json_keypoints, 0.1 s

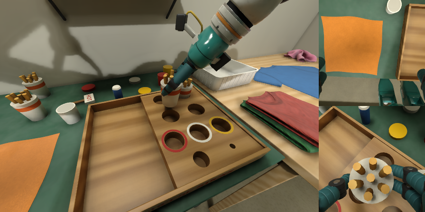R 428 -153 120, 42 38 -83, 67 -74 -1, 49, tips 0 -35 146, 12 32 146, -12 32 146. L 383 216 271, 0 0 -100, 0 -100 0, 126, tips 0 75 145, 12 -74 147, -12 -74 147. Base. Head -20 40. Camera 188 -29 271, 72 -26 -64, -34 -94 0
{"right": {"points": [377.9, -198.4, 219.6, 404.6, -127.1, 120.6, 451.0, -178.6, 120.2], "thumb": [0.0, -34.6, 145.5], "index": [11.5, 31.8, 146.4], "middle": [-11.5, 31.8, 146.5]}, "left": {"points": [382.5, 216.4, 391.4, 382.6, 143.0, 271.7, 382.7, 289.1, 271.2], "thumb": [0.0, 75.1, 145.4], "index": [11.5, -74.0, 146.6], "middle": [-11.5, -74.0, 146.6]}, "base": [0.0, 0.0, 0.000], "head": [-0.350, 0.700]}

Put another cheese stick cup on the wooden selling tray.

{"right": {"points": [360.0, -225.5, 218.1, 390.9, -159.9, 118.7, 427.7, -200.0, 118.5], "thumb": [0.0, -27.9, 144.5], "index": [11.5, 26.3, 145.5], "middle": [-11.5, 26.2, 145.5]}, "left": {"points": [382.4, 216.2, 391.7, 382.6, 142.8, 271.9, 382.6, 288.9, 271.5]}, "base": [0.2, 0.0, 0.000]}
